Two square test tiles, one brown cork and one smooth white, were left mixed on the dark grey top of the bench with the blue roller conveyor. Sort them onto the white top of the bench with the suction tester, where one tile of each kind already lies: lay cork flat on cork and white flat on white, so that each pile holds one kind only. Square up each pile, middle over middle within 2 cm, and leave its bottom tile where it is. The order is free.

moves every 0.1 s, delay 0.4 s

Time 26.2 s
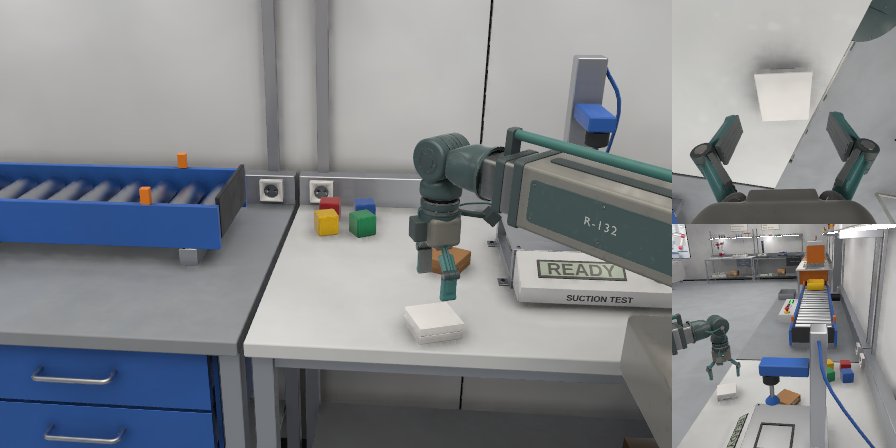C522 R543631514500600500524500403095e558576494

hold
hold
hold
hold
hold
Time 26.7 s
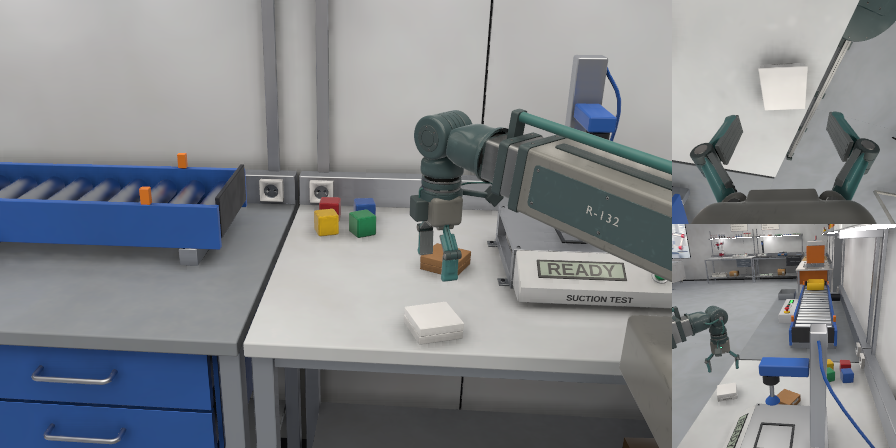C522 R543625514500600500524500403095e558570494

hold
hold
hold
hold
hold
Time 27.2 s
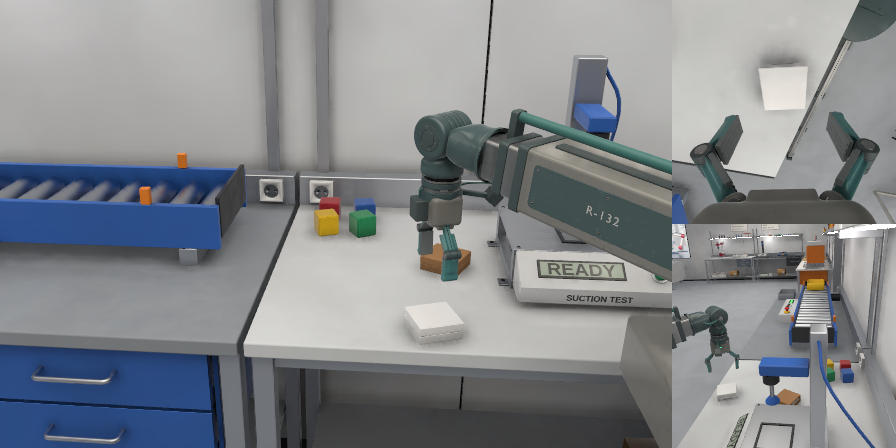C522 R543625514500600500524500403095e558570494

done
